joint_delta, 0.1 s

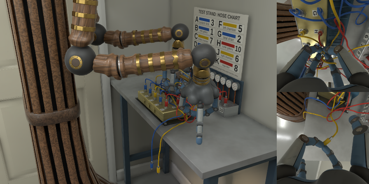R joints 12 -17 20 115 26 -97 3, 393 -363 968, 18 30 -94, 86 -51 0, 0, tips 0 -9 162, 116 0 177, 0 9 161, -128 0 172. L joints -25 6 -13 93 5 -102 -96, 459 -65 954, -9 -1 -100, 71 70 -7, 7, tips 0 13 178, 13 -2 177, -2 -14 179, -14 0 179. Torso joints 678. Camera -202 -1204 1485, 35 86 -38, 92 -39 -3

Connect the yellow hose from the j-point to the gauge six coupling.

R500500500500501500500500t500507494i500500500m500487489r499500500 L499496499497499508501493t500470478i461501468m501542466r543500465
